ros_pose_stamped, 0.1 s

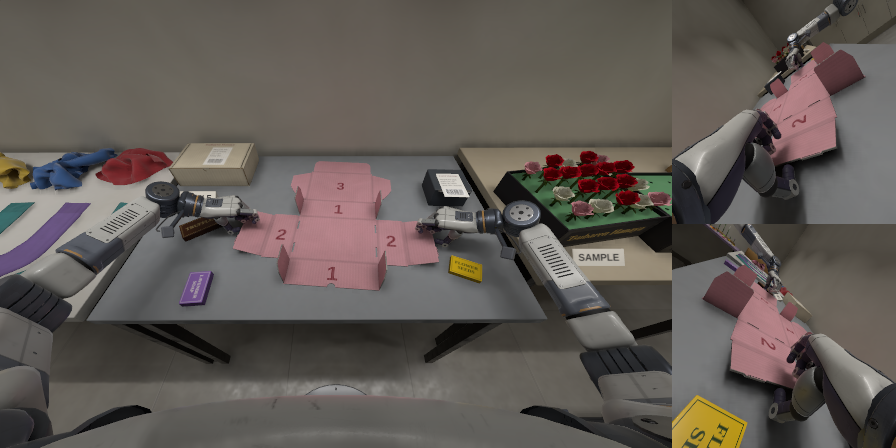R 532 -265 22, 14 39 -91, 30 86 42, 27, tips 16 18 107, 16 76 108, 6 44 74, -10 40 66, -21 39 60. L 570 265 23, 7 -41 -91, -17 89 -42, 28, tips 16 -17 107, 16 -76 107, 6 -44 74, -10 -40 66, -22 -39 59. Base. Head 0 50. Camera 128 0 563, 65 0 -76, 0 -100 0
right_pose: {position: {x: 0.5324, y: -0.2654, z: 0.0216}, orientation: {x: 0.165, y: 0.963, z: 0.211, w: 0.039}}
right_gripper: {position: 0.0274}
right_thumb: {thumb_x: 0.0161, thumb_y: 0.0177, thumb_z: 0.1065}
right_index: {index_x: 0.0161, index_y: 0.0763, index_z: 0.1077}
right_middle: {middle_x: 0.0063, middle_y: 0.0438, middle_z: 0.0742}
right_ring: {ring_x: -0.0098, ring_y: 0.0400, ring_z: 0.0663}
right_little: {little_x: -0.0212, little_y: 0.0388, little_z: 0.0596}
left_pose: {position: {x: 0.5703, y: 0.2651, z: 0.0225}, orientation: {x: -0.092, y: 0.972, z: -0.215, w: 0.018}}
left_gripper: {position: 0.0279}
left_thumb: {thumb_x: 0.0159, thumb_y: -0.0171, thumb_z: 0.1065}
left_index: {index_x: 0.0162, index_y: -0.0765, index_z: 0.1073}
left_middle: {middle_x: 0.0063, middle_y: -0.0436, middle_z: 0.0741}
left_ring: {ring_x: -0.0100, ring_y: -0.0401, ring_z: 0.0660}
left_little: {little_x: -0.0217, little_y: -0.0390, little_z: 0.0595}
base: {forward: 0.0000, left: 0.0000, turn_left: 0.000}
head: {pan: 0.001, tilt: 0.869}

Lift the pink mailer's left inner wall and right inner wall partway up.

right_pose: {position: {x: 0.5323, y: -0.2569, z: 0.0293}, orientation: {x: 0.165, y: 0.963, z: 0.211, w: 0.039}}
right_thumb: {thumb_x: 0.0160, thumb_y: 0.0176, thumb_z: 0.1066}
right_index: {index_x: 0.0160, index_y: 0.0760, index_z: 0.1073}
right_middle: {middle_x: 0.0063, middle_y: 0.0438, middle_z: 0.0746}
right_ring: {ring_x: -0.0099, ring_y: 0.0400, ring_z: 0.0667}
right_little: {little_x: -0.0210, little_y: 0.0387, little_z: 0.0600}
left_pose: {position: {x: 0.5700, y: 0.2574, z: 0.0300}, orientation: {x: -0.090, y: 0.972, z: -0.215, w: 0.020}}
left_gripper: {position: 0.0277}
left_thumb: {thumb_x: 0.0158, thumb_y: -0.0170, thumb_z: 0.1065}
left_index: {index_x: 0.0157, index_y: -0.0758, index_z: 0.1073}
left_middle: {middle_x: 0.0063, middle_y: -0.0436, middle_z: 0.0742}
left_little: {little_x: -0.0212, little_y: -0.0389, little_z: 0.0588}
head: {pan: -0.002, tilt: 0.869}
